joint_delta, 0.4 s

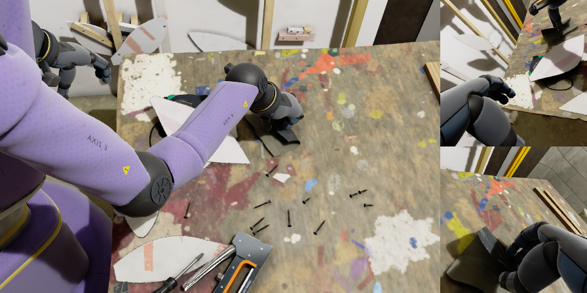R joints 30 20 -17 73 1 -58 46, 588 -349 32, -8 5 -100, 87 -49 -9, 23, tips 17 22 105, 26 61 106, 7 61 106. L joints 28 0 -73 109 -17 -104 68, 342 -62 153, -13 0 -99, -99 0 13, 83, tips 17 11 104, 26 -92 107, 7 -92 107. Torso joints 163. Camera 58 -660 881, 41 36 -84, 65 -76 -1

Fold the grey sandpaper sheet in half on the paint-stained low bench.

R477494499514442533537499t500499500i500499500m500498500
